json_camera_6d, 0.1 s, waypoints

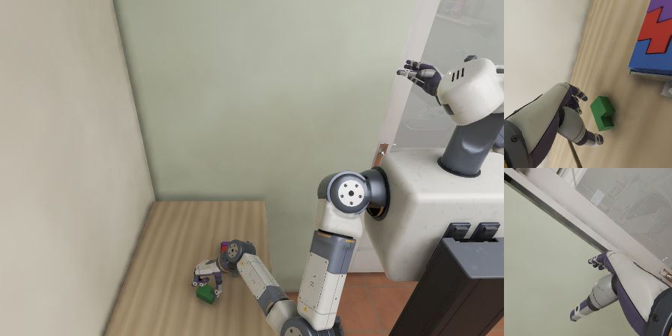R 518 -338 1017, -81 -40 43, 58 -47 66, 96, tips 15 -12 123, 21 106 124, 4 106 125, -13 107 122, -28 104 102. L -160 414 1027, -21 95 24, 88 29 -38, 54, tips 15 0 125, 15 -94 125, 6 -43 74, -10 -41 66, -22 -39 59. Camera 984, 2 -82 -57
{"right": {"position": [0.518, -0.338, 1.017], "rotation": [0.063, -0.786, -0.615, 0.583, -0.471, 0.662], "gripper": 0.096, "thumb": [0.015, -0.012, 0.123], "index": [0.021, 0.106, 0.124], "middle": [0.004, 0.106, 0.125], "ring": [-0.013, 0.107, 0.122], "little": [-0.028, 0.104, 0.102]}, "left": {"position": [-0.160, 0.414, 1.027], "rotation": [0.428, -0.134, 0.894, 0.879, 0.289, -0.378], "gripper": 0.054, "thumb": [0.015, 0.000, 0.125], "index": [0.015, -0.094, 0.125], "middle": [0.006, -0.043, 0.074], "ring": [-0.010, -0.041, 0.066], "little": [-0.022, -0.039, 0.059]}}

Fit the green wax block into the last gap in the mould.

{"right": {"position": [0.518, -0.337, 1.017], "rotation": [0.063, -0.787, -0.614, 0.583, -0.470, 0.663], "gripper": 0.096, "thumb": [0.015, -0.012, 0.123], "index": [0.021, 0.106, 0.124], "middle": [0.004, 0.106, 0.125], "ring": [-0.013, 0.107, 0.122], "little": [-0.028, 0.104, 0.102]}, "left": {"position": [-0.160, 0.422, 1.034], "rotation": [0.413, -0.140, 0.900, 0.888, 0.281, -0.364], "gripper": 0.053, "thumb": [0.015, 0.000, 0.125], "index": [0.015, -0.094, 0.125], "middle": [0.006, -0.043, 0.073], "ring": [-0.010, -0.041, 0.066], "little": [-0.021, -0.039, 0.059]}}
